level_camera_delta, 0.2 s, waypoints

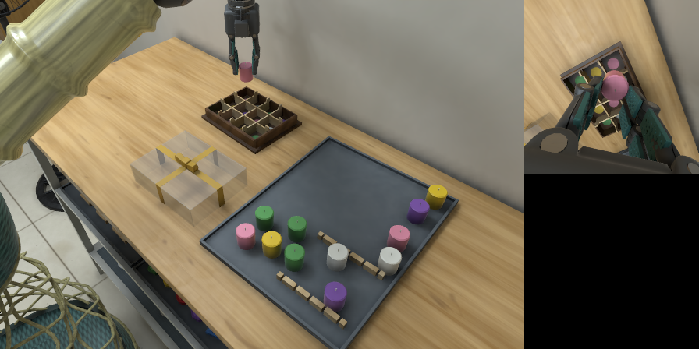R -59 531 967, 0 100 -1, 100 0 -1, 36. Base. Camera 675, -2 69 72, 100 3 0

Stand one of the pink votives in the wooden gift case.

R495526516501500500464 B500500500
